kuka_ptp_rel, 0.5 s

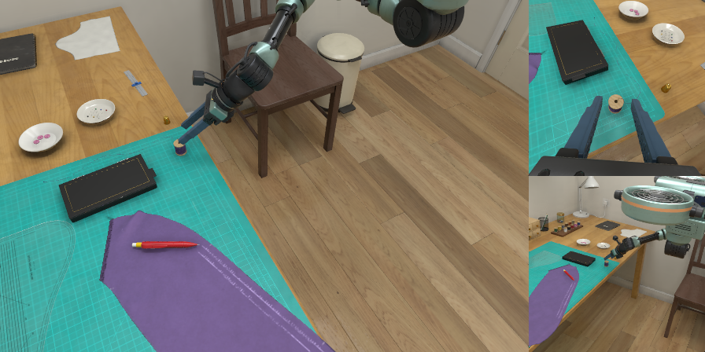R joints 86 88 -113 120 27 -59 -94, 506 -231 75, 64 -33 -70, -46 -89 0, 44. Torso joints 499. Camera 663 477 732, -30 -57 -76, -88 47 0

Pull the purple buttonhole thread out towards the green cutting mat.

PTP_REL {A1 -2.55, A2 -2.25, A3 -1.24, A4 -5.77, A5 -1.29, A6 2.53, A7 -0.63}
GRIP(28.2)
